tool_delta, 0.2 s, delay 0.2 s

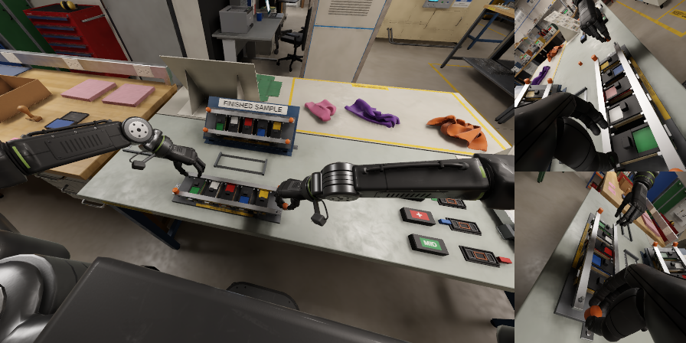R 86 478 243, 1 100 -1, -86 1 51, 10, tips 13 27 104, 20 49 106, 5 50 105, -8 35 47, -18 35 43. L -218 467 356, 0 100 0, -100 0 -10, 30, tips 12 -18 104, 20 -60 105, 5 -61 105, -9 -34 55, -18 -33 50. Base. Camera 1428, 0 79 61, 100 0 0

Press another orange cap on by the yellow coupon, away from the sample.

R517520500499500502490t502515495i498491496m500493497r500499501l500500500 L500500500500500500499t500500500i501500499m500500500r500500500l500500500 B500500500
